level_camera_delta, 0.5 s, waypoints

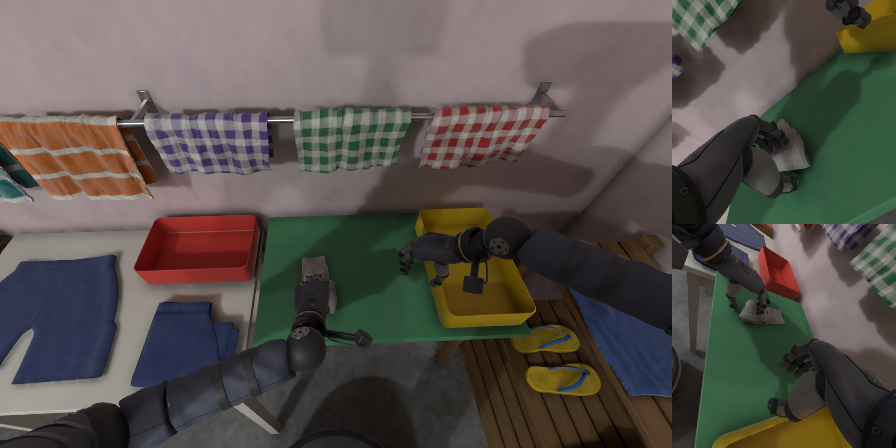R 189 601 352, 0 100 -1, -84 0 54, 47, tips 15 16 125, 21 78 125, 4 78 125, -12 78 122, -28 81 109. L -33 689 330, 1 95 31, -2 31 -95, 48, tips 15 -16 124, 21 -78 126, 4 -78 125, -13 -79 121, -28 -81 109. Base. Head 0 50. Camera 1534, 0 77 64, 100 0 0

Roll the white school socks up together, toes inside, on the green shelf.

R499500501t500500500i500500500m500501500r500501500l500500500 L499503505504500500473t501482497i500511498m500507499r500509500l500510500 B500500500 E501500
